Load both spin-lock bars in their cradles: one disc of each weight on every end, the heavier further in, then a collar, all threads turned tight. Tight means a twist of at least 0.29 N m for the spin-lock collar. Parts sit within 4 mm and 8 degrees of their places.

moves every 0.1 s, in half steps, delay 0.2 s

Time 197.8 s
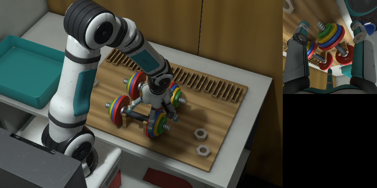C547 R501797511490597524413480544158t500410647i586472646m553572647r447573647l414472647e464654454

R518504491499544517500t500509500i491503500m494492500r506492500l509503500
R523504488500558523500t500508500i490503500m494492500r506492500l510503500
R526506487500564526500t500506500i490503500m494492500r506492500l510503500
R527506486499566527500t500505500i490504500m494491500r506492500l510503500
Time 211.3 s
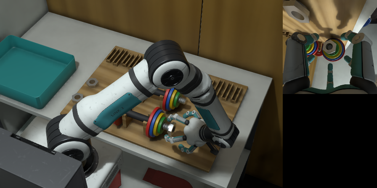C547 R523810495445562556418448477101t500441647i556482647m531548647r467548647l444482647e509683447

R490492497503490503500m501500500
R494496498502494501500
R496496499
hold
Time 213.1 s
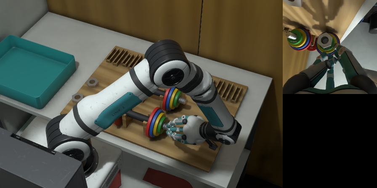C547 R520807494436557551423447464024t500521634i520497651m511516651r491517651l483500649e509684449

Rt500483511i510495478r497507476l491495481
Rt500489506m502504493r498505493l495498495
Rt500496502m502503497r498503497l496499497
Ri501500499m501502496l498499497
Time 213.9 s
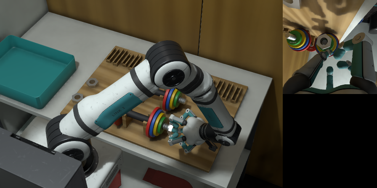C547 R519809493436558551423447464020t500500646i525492608m516522608r484522608l475491609e510684449

R482546509
R484514526
R489480527
R491454514
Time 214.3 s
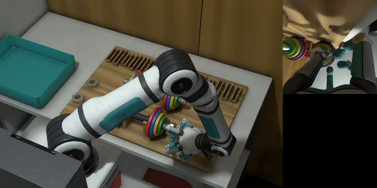C547 R516821493436557551423447464020t500500646i525492608m516522608r484522608l475491609e515692450

R501444514501500498500
R512450530
R517470545t500497502
R522494552
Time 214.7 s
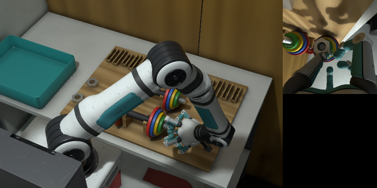C547 R516812497437558551423448464022t500503645i525492608m516522608r484522608l475491609e510687451

R522520546t500494503
R516542534500500500500t500493504
R516546521t500491506
R521534512t500489507
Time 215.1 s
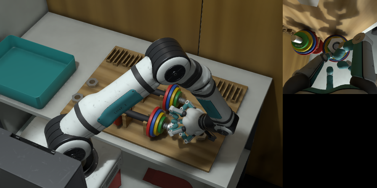C547 R521812508436558551423447463027t500510640i525492608m516522608r484522608l475491609e510688456

R518490494t500491505
R505442463t500497501
R485438433t500501499
R466476418
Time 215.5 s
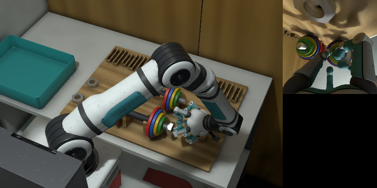C547 R525814508436558551423447463023t500497648i525492608m516522608r484522608l475491609e513694458

R460530429t500502499
R464574458
R472572490t500501500
R482530519
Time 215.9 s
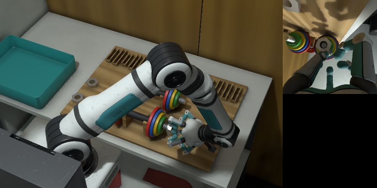C547 R518813493437558552423448464021t500499647i525492608m516522608r484522608l475491609e511686449

R489484527
R491454514
R500444513
R510450532
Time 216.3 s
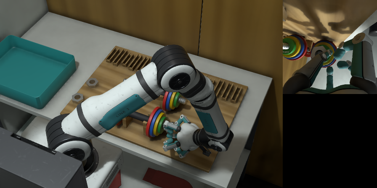C547 R515819496436558551423448463021t500500647i525492608m516522608r484522608l475491609e513691452

R519470546t500497501
R524494553
R521520548t500494503
R516542534
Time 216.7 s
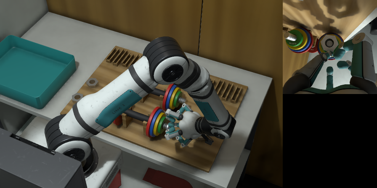C547 R518810503436558551423448463024t500506643i525492608m516522608r484522608l475491609e509685454

R515546520t500489507
R520532511t500488507
R518488494t500493503
R505442463t500501499
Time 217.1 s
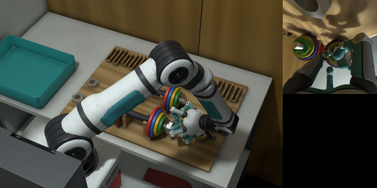C547 R522817510436558551423447463021t500498647i525492608m516522608r484522608l475491609e512693459

R486438435t500504498
R466476418
R460530429
R464574458t500501500
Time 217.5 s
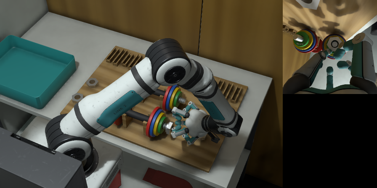C547 R522808501437558551423448464022t500498647i525492608m516522608r484522608l475491609e510687453

R472572490
R480530518
R489484527
R493454515
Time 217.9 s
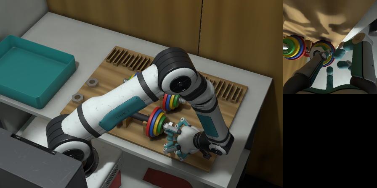C547 R515820493436557551423447463021t500500647i525492608m516522608r484522608l475491609e514691450

R501444514
R510450532
R517470545
R524494553t500496502
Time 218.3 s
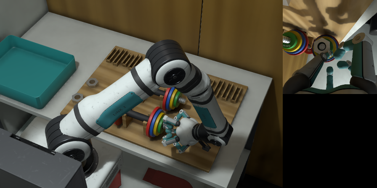C547 R514813497437558551423448464022t500503645i525492608m516522608r484522608l475491609e510686452

R523520547
R516544534
R516546521t500491505
R520534511
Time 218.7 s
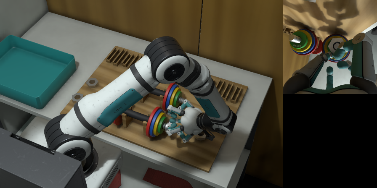C547 R519811507436558551423448463025t500508642i525492608m516522608r484522608l475491609e509688457

R518490494t500492504
R505440463t500499501
R486438435t500502499
R466476418
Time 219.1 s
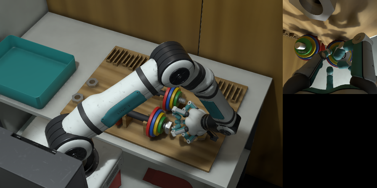C547 R523814509436558551423447463023t500496648i525492608m516522608r484522608l475491609e512693459

R460530429
R466574457
R472572490
R479530519
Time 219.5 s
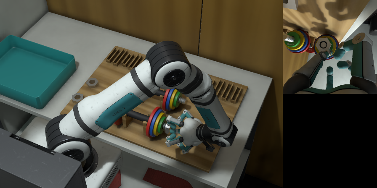C547 R517813494437558551423448464021t500500647i525492608m516522608r484522608l475491609e510686450

R487484526
R491454514
R501444514
R512450533
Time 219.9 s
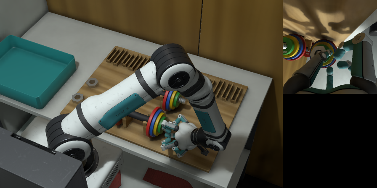C547 R513819497436558551423447463021t500500646i525492608m516522608r484522608l475491609e512690452

R519470546t500497502
R524494553t500496503
R522520546t500494503
R518544532t500492505
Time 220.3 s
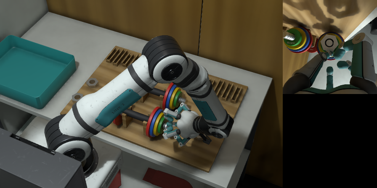C547 R516809504436558551423448463024t500505643i525492608m516522608r484522608l475491609e508684454

R516546521t500491505
R521534512
R521496499t500492504
R514456483t500499501
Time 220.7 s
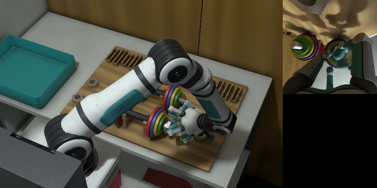C547 R520817511436558551423447464020t500500647i525492608m516522608r484522608l475491609e511692459

R499442466t500502499
R485452455
R473472447
R464492443
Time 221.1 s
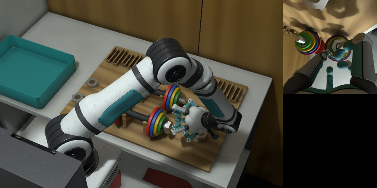C547 R523810508437558551423448464022t500498648i525492608m516522608r484522608l475491609e510688456

R467502455
R477502481
R487500500
hold
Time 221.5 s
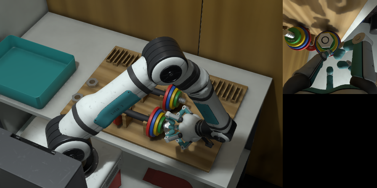C547 R516807497437558551423448464021t500500647i525492608m516522608r484522608l475491609e508682450

hold
hold
R491544485
R485582477
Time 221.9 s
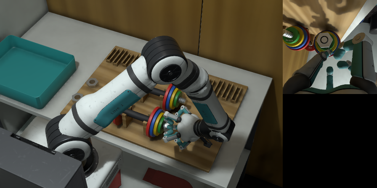C547 R515807497436558551423448464021t500500647i525492608m516522608r484522608l475491609e507682451

R485560496
R490510522500500500500
R493472525
R499452517
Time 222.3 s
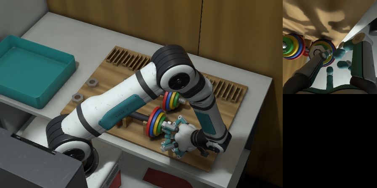C547 R513819495436557551423447463021t500500647i525492608m516522608r484522608l474491609e513690451

R509450530
R516466544t500495503
R521488550t500494503
R522512549t500493504
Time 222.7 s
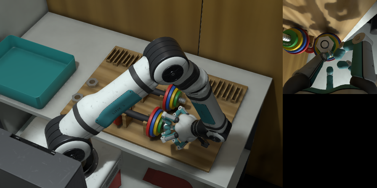C547 R514810501436558551423447463023t500504644i525492608m516522608r484522608l474491609e509685453

R517534537t500491505
R515546523t500490506
R517536514t500491505
R521508506t500495502
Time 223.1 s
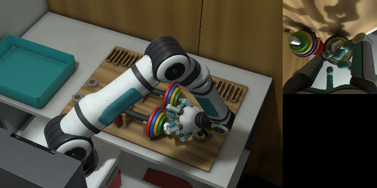C547 R518814511436558551423447463021t500501646i525492608m516522608r484522608l474491609e510689459

R512462482t500501499
R496432451t500504498
R477454424t500505498
R462502417
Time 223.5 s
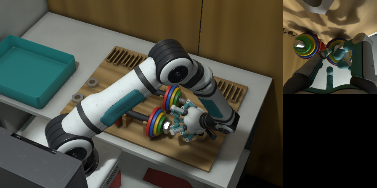C547 R522812509436558551423447463023t500496648i525492608m516522608r484522608l474491609e511692459

R460554442
R467582473
R477554507
R485504524
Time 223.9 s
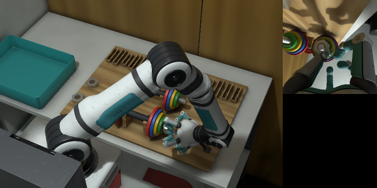C547 R515813496436558551423448464020t500500647i525492608m516522608r484522608l474491609e511687451

R491466521
R497448510
R505444525
R516458541
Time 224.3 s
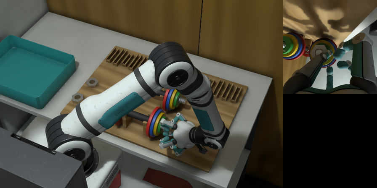C547 R512816498436558551423447463023t500504645i525492608m516522608r484522608l474491609e512689453

R522482552t500496502
R522508552t500495502
R518532541
R515546525t500491505
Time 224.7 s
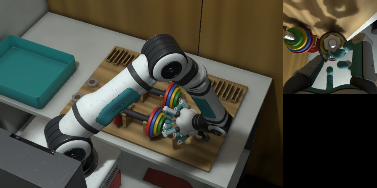C547 R515810507436558551423447463025t500506643i525492608m516522608r484522608l474491609e508685456

R519538515t500489506
R522512508t500493504
R512464482t500498501
R496432448t500503499
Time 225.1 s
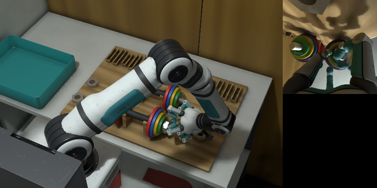C547 R520817513436557551424447463022t500497647i525492608m516522608r484522608l474491609e511693460

R477452424
R460502419
R461554443
R467582473
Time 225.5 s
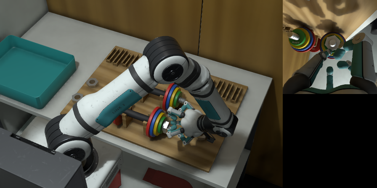C547 R517809501437558551423448464021t500499647i525492608m516522608r484522608l474491609e508685454

R477554507
R485506524
R490474518
R492460504
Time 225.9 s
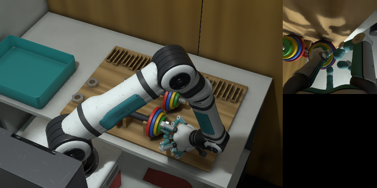C547 R512820497436557551423447463021t500499647i525492608m516522608r484522608l474491609e513691453

R498454512
R506458521t500498501
R512468530t500497502
R515478535t500496502
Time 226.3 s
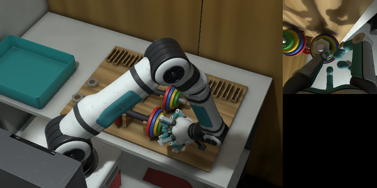C547 R511813499436558551423447464022t500503645i525492608m516522608r484522608l474491609e509686453

R515492538t500495503
R515506538t500494503
R516520534t500492504
R513530526t500492504
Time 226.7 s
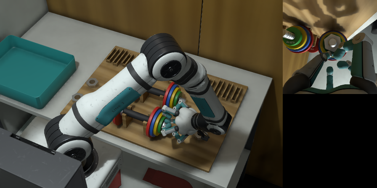C547 R514809507436558551423447463023t500505644i525492608m516522608r484522608l474491609e507684456

R507540513t500491505
R506542502t500493504
R513532503
R522510508t500501500
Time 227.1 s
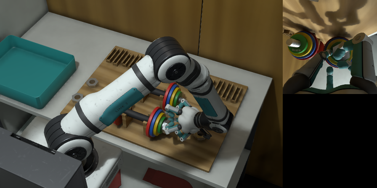C547 R517816512436557551424447463021t500498647i525492608m516522608r484522608l474491609e510691460

R520472498t500504498
R511442480t500504498
R493438464t500503498
R478452451
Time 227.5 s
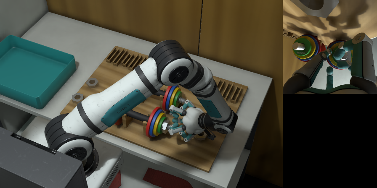C547 R521815512436558551423447463022t500498648i525492608m516522608r484522608l474491609e512693460

R467476442
R463496441
R469502465
R481500492
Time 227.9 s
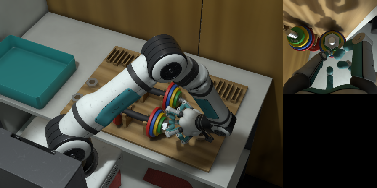C547 R516807501437558551423448464021t500500646i525492608m516522608r484522608l474491609e507683453

hold
hold
hold
hold
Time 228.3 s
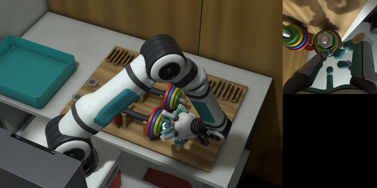C547 R513807499436558551423447463021t500500646i525492608m516522608r484522608l474491609e506682452

R504496511500496500500
R513496526501492498500
R521502548504486495500
R525510559503482493500
R518518548503484493500
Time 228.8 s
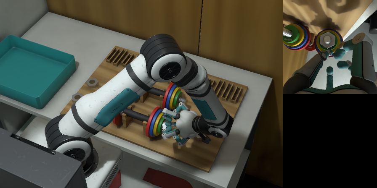C547 R514807501435558549424448461021t500500646i525492608m516522608r484522608l474491609e507683454

R507522529504490495500
R498518506501494498500
R492514494
R492512488
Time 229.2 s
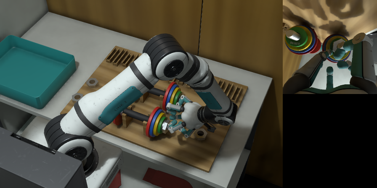C547 R518811511432559543427452451021t500500646i525492608m516522608r484522608l474491609e509689461

R492512488
R490514487
R489518486
R487518484
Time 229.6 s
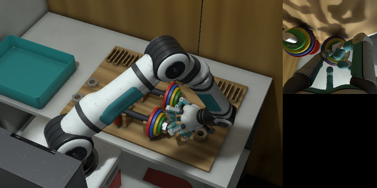C547 R518813511432559543427452451021t500501646i525492608m516522608r484522608l474491609e510690461

Rt500497502
hold
hold
R490512490t500496502
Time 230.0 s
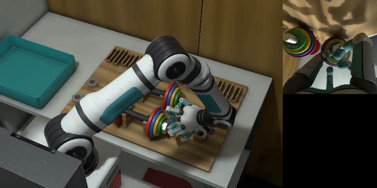C547 R518814510432559544427453451022t500502645i525492608m516522608r484522608l474491609e510691461

R495506493
R501500498t500496503
R509496502t500496503
R523490506
R532488508501500498500t500500499
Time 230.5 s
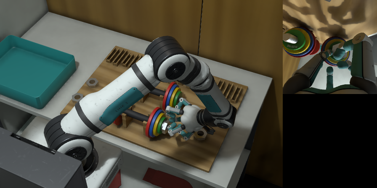C547 R518814510432559543427452451021t500501646i525492608m516522608r484522608l474491609e510691461

R526486503505496497500t500502499
R513484497511490493500t500502498
R507480495516486490500
R505478494517486488500
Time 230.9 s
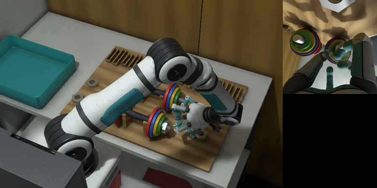C547 R523812511432559543428453449022t500498648i525492608m516522608r484522608l474491609e511692461

R504480495516488490500
R504484495513488493500
hold
hold
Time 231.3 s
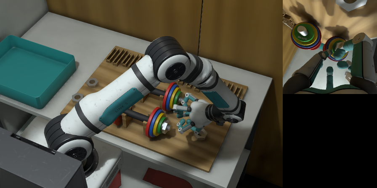C547 R525807511432560543430466437021t500500646i525492608m516522608r484522608l474491609e510690460

R498498499501500498500
hold
R498498499500500500500
Rr500500501
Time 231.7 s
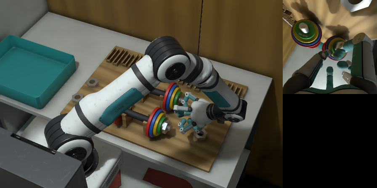C547 R526807511432560543432469434021t500500646i525492608m516522608r484522608l474491609e510689459

Rt500487506i504499511m502503511r498503512l496499511
Rt500458511i519493531m511516531r488516531l481494531
Rt500434506i544485537m527537537r473537537l456486537
Rt500428494i552483524m532545524r468544524l448483524
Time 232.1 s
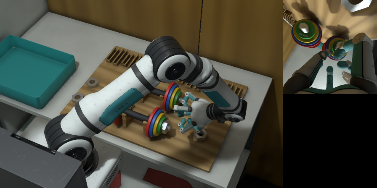C547 R526807511432559543432469434021t500499647i526492609m516522609r484522609l474491609e510689459

Ri537488508m523531508r478531508l463488508
Rt500476492i521494499m513517499r488517499l480494499
hold
Rr497504499
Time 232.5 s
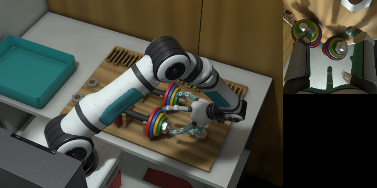C547 R526807511432559543432469434147t500418650i577475648m548566648r452566648l422475648e510689459

Rt500505500i498500500m499499500r501499500l501500500
R501496498505500497500t500509500i494502500m496495500r504495500l505501500
R504494498515500491500t500512500i491503500m494493500r505493500l508502500
R510496498532502482500t500509499i490503499m494492499r506492499l509503499
